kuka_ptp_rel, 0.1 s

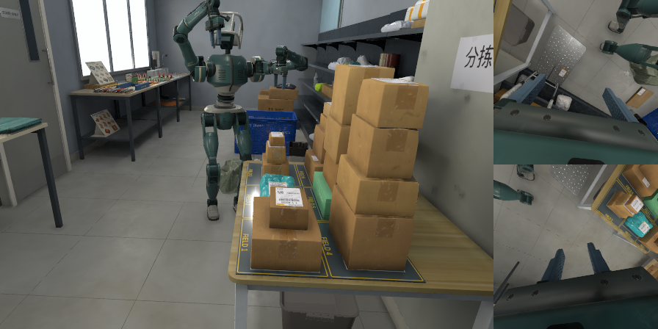R joints 137 26 -98 61 118 -111 -79, 488 -181 1336, 18 4 -98, 87 46 18, 44. L joints 105 55 -84 109 105 -104 -31, 412 242 1094, 0 0 -100, -100 -5 0, 110. Torso joints 398. Base. Camera 2339 -576 1307, -90 29 -34, 30 96 3

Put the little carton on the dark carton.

R: PTP_REL {A1 0.01, A2 -0.24, A3 0.00, A4 -0.13, A5 0.01, A6 -0.02, A7 0.07}
L: PTP_REL {A1 -0.06, A2 0.20, A3 0.00, A4 0.00, A5 -0.03, A6 0.05, A7 -0.19}
SET_base({forward -1.0, left 5.6, turn_left -0.38})
